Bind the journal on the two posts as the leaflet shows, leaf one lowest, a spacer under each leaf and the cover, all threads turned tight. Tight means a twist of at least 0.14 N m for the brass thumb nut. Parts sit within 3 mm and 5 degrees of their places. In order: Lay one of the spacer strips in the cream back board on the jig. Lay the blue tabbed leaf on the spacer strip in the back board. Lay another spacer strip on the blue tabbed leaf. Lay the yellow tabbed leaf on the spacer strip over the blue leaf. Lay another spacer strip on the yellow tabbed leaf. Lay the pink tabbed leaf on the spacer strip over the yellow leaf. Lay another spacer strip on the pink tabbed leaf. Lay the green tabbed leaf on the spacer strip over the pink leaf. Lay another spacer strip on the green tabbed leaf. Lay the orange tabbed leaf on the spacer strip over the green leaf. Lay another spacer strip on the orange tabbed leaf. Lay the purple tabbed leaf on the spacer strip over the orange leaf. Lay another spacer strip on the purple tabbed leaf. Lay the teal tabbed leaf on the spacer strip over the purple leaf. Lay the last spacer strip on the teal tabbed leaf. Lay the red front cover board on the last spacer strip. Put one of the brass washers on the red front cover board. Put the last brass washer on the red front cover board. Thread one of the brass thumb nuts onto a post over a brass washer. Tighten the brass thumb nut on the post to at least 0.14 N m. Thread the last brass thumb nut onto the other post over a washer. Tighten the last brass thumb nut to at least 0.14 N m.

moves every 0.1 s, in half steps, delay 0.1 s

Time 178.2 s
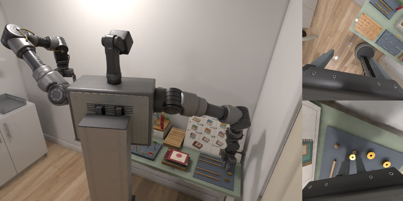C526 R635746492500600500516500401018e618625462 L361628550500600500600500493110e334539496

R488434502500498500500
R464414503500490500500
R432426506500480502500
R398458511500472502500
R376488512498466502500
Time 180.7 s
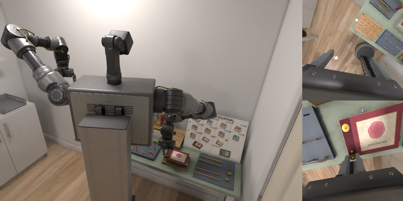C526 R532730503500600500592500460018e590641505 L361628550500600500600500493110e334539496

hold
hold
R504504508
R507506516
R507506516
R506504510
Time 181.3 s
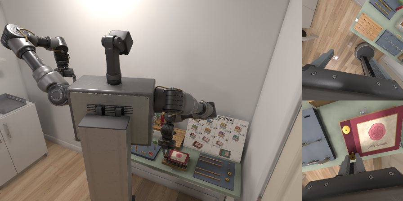C526 R533731505500600500592500460018e591640505 L361628550500600500600500493110e334539496

R502506504
R500506500
R500508498
R500508500
R500508500
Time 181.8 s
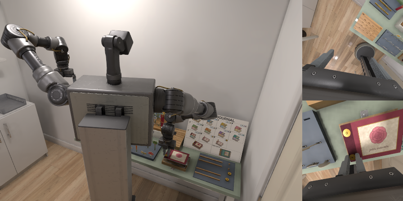C526 R533732506500600500592500460018e591641504 L361628550500600500600500493110e334539496

R500508500
hold
hold
hold
R500500500500500500510
hold
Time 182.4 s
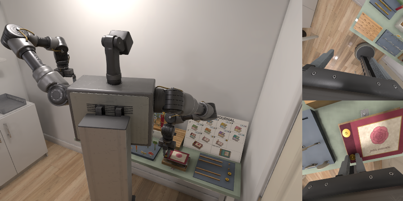C526 R533734506500600500591500460018e591642504 L361628550500600500600500493110e334539496

hold
hold
hold
hold
R502488498
R508468498
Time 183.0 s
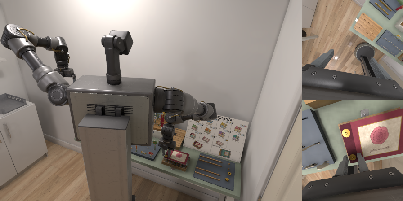C526 R533734506500600500591500460028e591642504 L361628550500600500600500493110e334539496

R536462491
R583478481
R621492470
R637498466
R641500464
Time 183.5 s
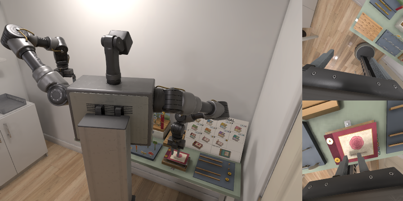C526 R552728502500600500591500460028e604633492 L361628550500600500600500493110e334539496

R641500466e564428386
R639498468500500500503
R637498468
R639500466
R641500464
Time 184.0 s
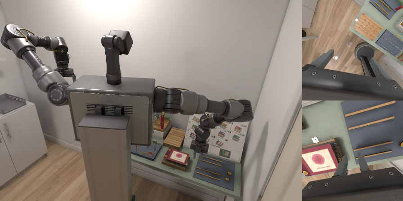C526 R585728494500600500591500460031e620616464 L361628550500600500600500493110e334539496

R639500466
R641500466
R633508468
R623522464
R599532467
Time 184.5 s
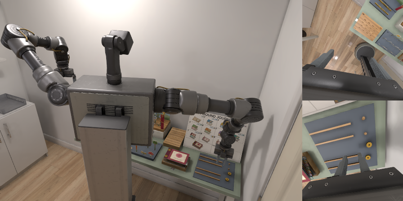C526 R624729485499600500591500460031e622608451 L361628549500600500600500493110e334539496

R567532474
R536524485
R514510494
hold
R498498500
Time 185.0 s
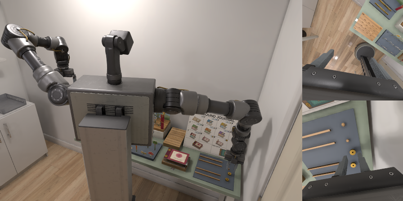C526 R637735480499600500591500460031e622611452 L361628550500600500600500493110e334539496

hold
hold
hold
R500512500
R500524500
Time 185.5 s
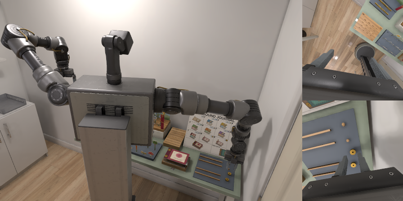C526 R637735480500600500591500460031e622611452 L361628550500600500600500493110e334539496

R498536500
R498540500
R498536500
R500528500
R500518498
